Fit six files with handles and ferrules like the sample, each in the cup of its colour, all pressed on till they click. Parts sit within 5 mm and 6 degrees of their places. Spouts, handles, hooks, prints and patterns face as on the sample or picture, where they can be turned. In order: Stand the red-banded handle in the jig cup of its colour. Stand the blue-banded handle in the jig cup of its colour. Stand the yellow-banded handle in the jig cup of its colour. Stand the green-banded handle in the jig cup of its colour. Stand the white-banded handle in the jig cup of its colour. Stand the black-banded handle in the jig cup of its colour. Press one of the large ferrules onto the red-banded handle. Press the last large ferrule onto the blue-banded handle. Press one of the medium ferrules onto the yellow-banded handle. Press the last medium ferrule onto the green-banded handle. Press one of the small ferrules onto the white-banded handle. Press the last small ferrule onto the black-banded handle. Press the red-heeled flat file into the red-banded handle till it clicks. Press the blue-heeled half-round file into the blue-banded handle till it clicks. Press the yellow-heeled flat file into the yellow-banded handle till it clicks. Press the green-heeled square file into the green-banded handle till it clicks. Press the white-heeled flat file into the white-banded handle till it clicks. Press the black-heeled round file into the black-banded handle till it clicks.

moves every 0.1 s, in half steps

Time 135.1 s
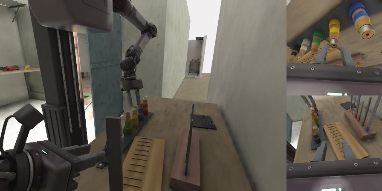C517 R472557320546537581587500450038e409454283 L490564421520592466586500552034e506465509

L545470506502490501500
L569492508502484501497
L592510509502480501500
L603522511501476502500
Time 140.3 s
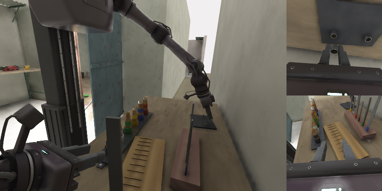C517 R472557320546537581587500450038e409454283 L590583429537593492524499597019e521472478

L410474482502530506500e498472552
L399480481502534508500
L395482482502536506500
L395482482501536504500
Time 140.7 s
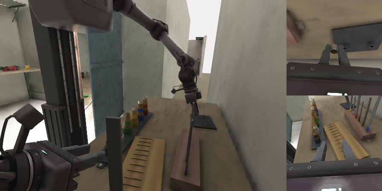C517 R472557320546537581587500450038e409454283 L569578425531594485547498588019e520466490

L395482480501536504500
L397480479501538504500
L397480481501538504500
L395482482499536504500
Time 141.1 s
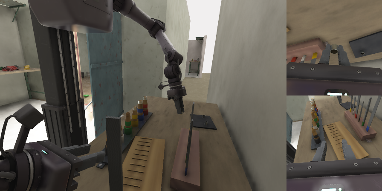C517 R472557320546537581587500450038e409454283 L546573420523595479571499571019e518463497

L397482481499536502500
L395482482498536501500
L395482482496536501500
L395482482496536501500e499496504
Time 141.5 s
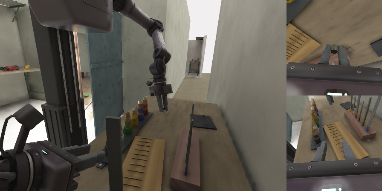C517 R472557320546537581587500450038e409454283 L526570416516595473586500552019e515462501

L398480483496536499500
L397480481496536499500
L395482482496536499500
L397480481493536498500
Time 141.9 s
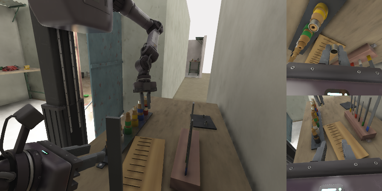C517 R472557320546537581587500450038e409454283 L503566412508594467596501526019e515463501

L408482484493532498500
L424486488494526500500
L446490492496518499500
L466494497498510499500
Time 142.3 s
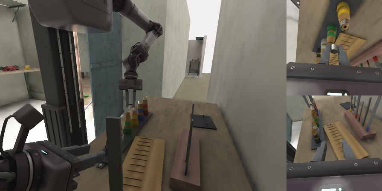C517 R472557320546537581587500450038e409454283 L484562408501592462600500504019e514465500

L485498500
L496498501500502500500
hold
hold
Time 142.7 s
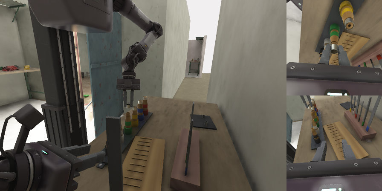C517 R472557320546537581587500450038e409454283 L482562408501592461600500501019e514466499

hold
hold
hold
L499502502
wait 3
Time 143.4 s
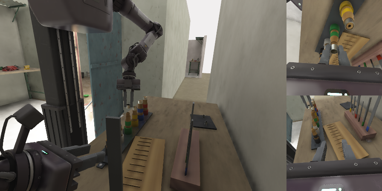C517 R472557320546537581587500450038e409454283 L482562408501592461600500501019e514466499

L500502492
L501504481
L500506477
L498508480
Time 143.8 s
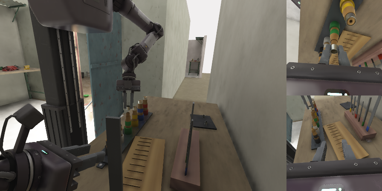C517 R472557320546537581587500450038e409454283 L482563404501592461600500501019e516468496

L499510488
L499512496
L499512502
L499514504
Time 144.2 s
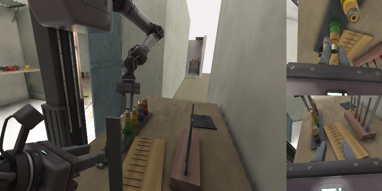C517 R472557320546537581587500450038e409454283 L482566402501592461600500501019e516470493

L499520502
L498522501
L499524502
L499524502
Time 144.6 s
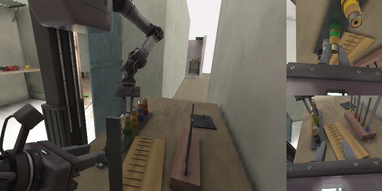C517 R472557320546537581587500450038e409454283 L482569402500592461600500501019e515472492

L500528508
L501532510
L501532510
L500528508504500501500
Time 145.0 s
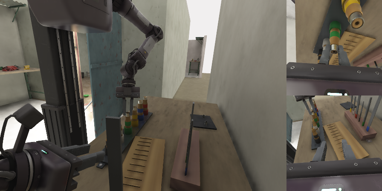C517 R472557320546537581587500450038e409455283 L482570401501591459600499501019e515472492

L500516508e505502488
L500504508
L500492506
L498484507
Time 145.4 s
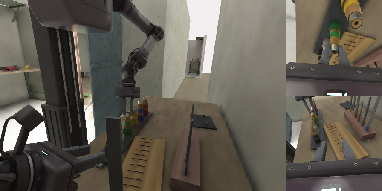C517 R473557320546537581587501450038e409455283 L482570402500592460600500501019e516471492

L498484507
hold
hold
hold
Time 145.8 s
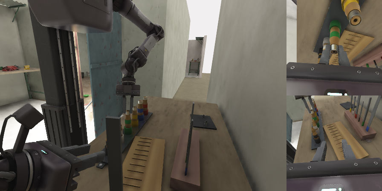C517 R472557320546537581587500450038e409454283 L482568402500592460600500501019e516470492

L499506504
L500514506
L500514506
L500510506502500499515
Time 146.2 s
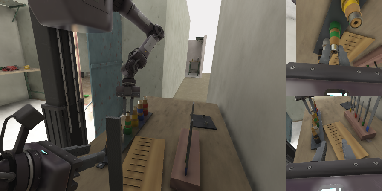C517 R472557320546537581587500450038e409454283 L482570402500592460600500501019e516471492

L499506504
hold
hold
L499496502
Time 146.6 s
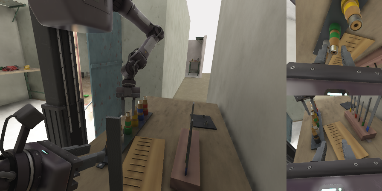C517 R472557320546537581587500450038e409454283 L482570402500592461600500501034e516471491

L499486502
L501474502
L509460504500498500500
L521456509500494500500
